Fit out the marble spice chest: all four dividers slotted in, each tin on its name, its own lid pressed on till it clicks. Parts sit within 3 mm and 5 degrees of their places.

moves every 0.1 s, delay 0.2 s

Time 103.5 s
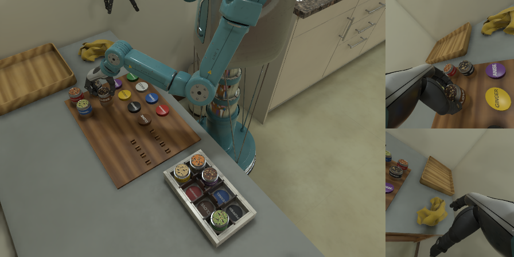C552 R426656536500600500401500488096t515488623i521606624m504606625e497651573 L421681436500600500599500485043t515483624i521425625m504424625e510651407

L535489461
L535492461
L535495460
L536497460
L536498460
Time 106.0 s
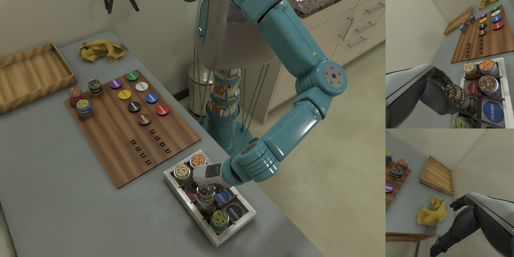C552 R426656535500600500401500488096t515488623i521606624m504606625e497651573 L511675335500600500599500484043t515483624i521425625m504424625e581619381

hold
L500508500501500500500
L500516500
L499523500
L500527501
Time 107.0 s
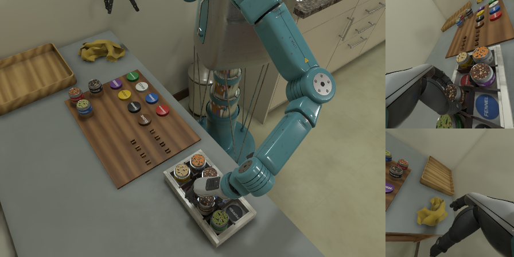C552 R426656535500600500401500488096t515488623i521606624m504606625e497651573 L511691335500600501599500484044t514483624i521425625m504424625e576626382

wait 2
Lt501490498i500506499m500503499
Lt501500500i500501500m500501500
Lt500501500i500499500m500499500
Lt500501500i500498500m500498500
Lt500501500i500498500m500497500
Lt500502500i500497500m500497500
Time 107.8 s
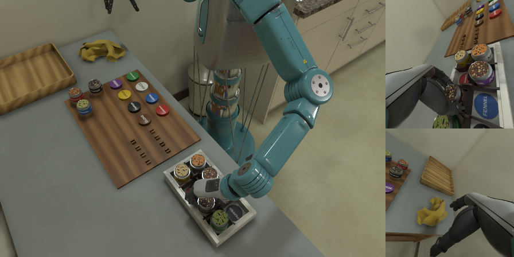C552 R426656535500600500401500488096t515488623i521606624m504606625e497651573 L511692335500600501599500484047t514485624i521424625m504423625e576626382

Lt500503500
Lt500502500
L500494500t500505500i500496500m500497500
L500481500
L497472502t501502500
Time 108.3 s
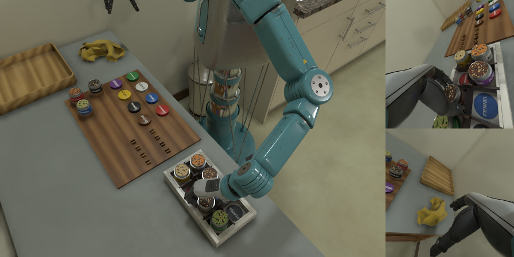C552 R426656535500600500401500488096t515488623i521606624m504606625e497651573 L511692336500600501599500484052t514487624i521420625m504420625e576626382

L490471509
L480476517t501499500
L469482525e501494496
L462488531
L460492534
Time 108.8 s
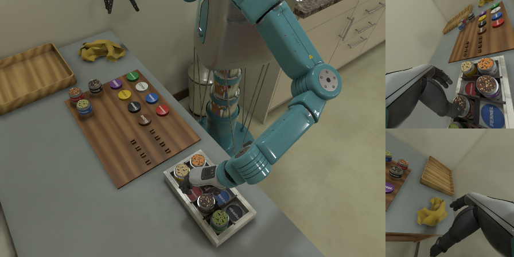C552 R426656535500600500401500488096t515488623i521606624m504606625e497651573 L503678342500600501599500485058t515490624i521417625m504417625e579621381

L459495534
L459497534
L459498535
L459498535
L459498534
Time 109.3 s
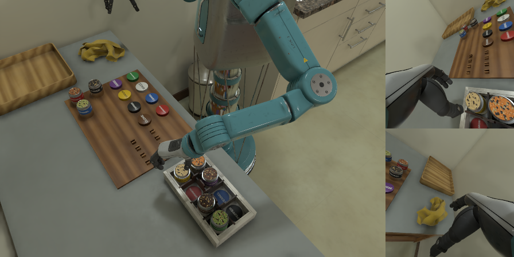C552 R426656535500600500401500488096t515488623i521606624m504606625e497651573 L480675361500600500599500484058t515490624i521417625m504417625e571623376

L459499534
L459500534
L460500534
L460499535
L459499535e458521508
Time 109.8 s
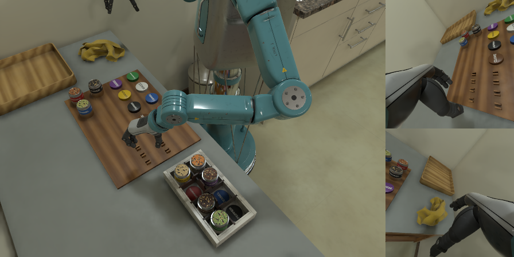C552 R426656535500600500401500488096t515488623i521606624m504606625e497651573 L460675378500600500599500484058t515490624i521417625m504417625e553627371

L459500535e456524514
L459500535e455522518
L459500535
L459500534
L460501534
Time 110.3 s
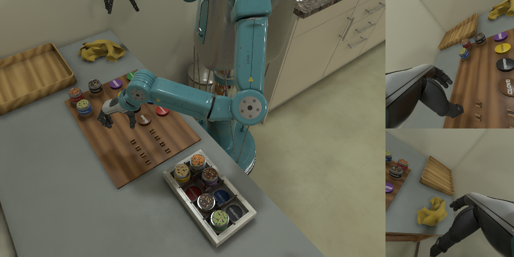C552 R426656535500600500401500488096t515488623i521606624m504606625e497651573 L436675399501600501599500485058t515490624i521417625m504417625e529638379

L460502535
L460503535
L459505534
L460507534
L461511533
